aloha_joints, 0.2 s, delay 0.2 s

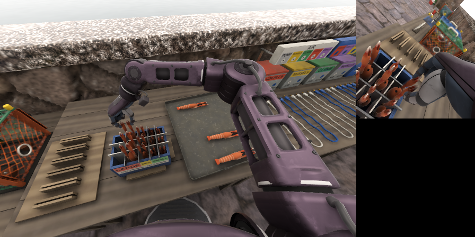R joints 98 4 -93 86 119 -57 -30, 395 182 177, -7 -2 -100, -28 96 0, 17, tips 13 18 105, 13 59 105, 5 37 55, -8 35 49, -18 34 44. Torso joints 638. Base. Head -1 50. Camera 128 -3 522, 64 -2 -77, -3 -100 0
[1.711, 0.075, -1.622, 1.500, 2.083, -0.995, -0.530, 0.21, 0.013, 0.018, 0.105, 0.013, 0.059, 0.105, 0.005, 0.037, 0.055, -0.008, 0.035, 0.049, -0.018, 0.034, 0.044, 0.638, 0.000, 0.000, 0.000, -0.026, 0.872]

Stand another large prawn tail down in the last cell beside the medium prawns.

[1.718, 0.073, -1.614, 1.493, 2.088, -1.006, -0.530, 0.03, 0.014, 0.026, 0.103, 0.014, 0.051, 0.104, 0.005, 0.037, 0.055, -0.008, 0.034, 0.049, -0.018, 0.034, 0.045, 0.637, 0.000, 0.000, 0.000, -0.026, 0.872]
